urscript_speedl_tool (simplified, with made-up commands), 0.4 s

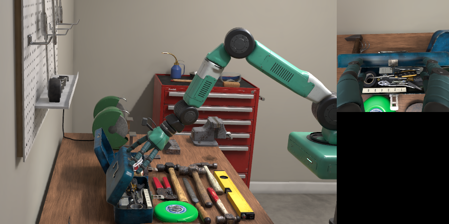R -87 583 1637, -69 72 -9, -13 0 99, 126, tips 19 -75 147, 18 75 146, -18 74 147, -18 -74 147. Camera 767, 1 24 97, 100 -6 0

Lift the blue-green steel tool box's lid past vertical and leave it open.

speedl(in_tool([0.116, -0.001, 0.100, 0.01, 0.13, -0.01]), a=5)
rq_move(15)
set_thumb([0.000, 0.000, 0.000])
set_index([0.000, -0.002, 0.003])
set_middle([0.000, 0.000, 0.000])
set_ring([0.000, 0.000, 0.000])
